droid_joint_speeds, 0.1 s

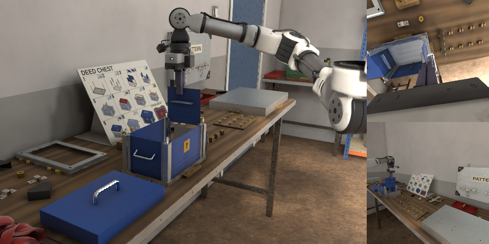R joints 57 107 -79 85 107 -103 -148, 765 -111 223, -4 -1 -100, -1 -100 1, 2. Torso joints 574. Base. Camera 224 868 445, 45 -84 -28, -88 -48 2

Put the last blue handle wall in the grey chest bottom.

[0.07, -0.03, 0.01, 0.16, -0.07, 0.09, 0.07, 1.00, 0.000, 0.000, 0.000, 0.00]
